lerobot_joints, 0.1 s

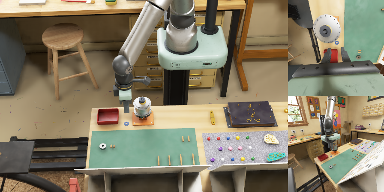R joints 10 32 -28 111 21 43 37, 442 -256 102, -1 0 -100, 100 4 -1, 31. Torso joints 532. Base. Camera 1534 -172 1266, -70 -1 -71, 2 100 -3
{"j1.pos": 10.1, "j2.pos": 31.6, "j3.pos": -28.0, "j4.pos": 111.0, "j5.pos": 21.0, "j6.pos": 42.8, "j7.pos": 37.4, "grip.pos": 28, "t1.pos": 531.8, "forward.pos": 0.0, "left.pos": 0.0, "turn_left.pos": 0.0}

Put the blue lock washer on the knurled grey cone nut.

{"j1.pos": 12.4, "j2.pos": 36.8, "j3.pos": -25.9, "j4.pos": 111.2, "j5.pos": 25.6, "j6.pos": 37.5, "j7.pos": 38.2, "grip.pos": 28, "t1.pos": 531.8, "forward.pos": 0.0, "left.pos": 0.1, "turn_left.pos": 0.0}
